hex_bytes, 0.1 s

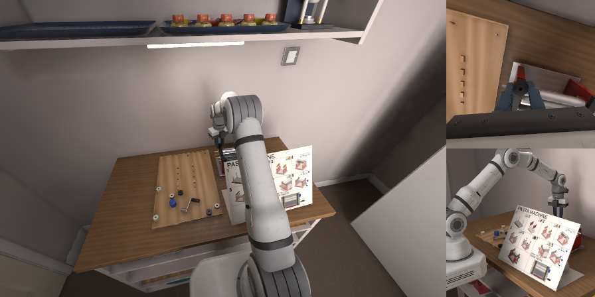R -21 610 715, 0 100 0, 86 0 51, 25. Base. Camera 1608, 0 67 74, 100 0 0

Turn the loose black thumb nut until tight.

800800800801800A97FFE800800800
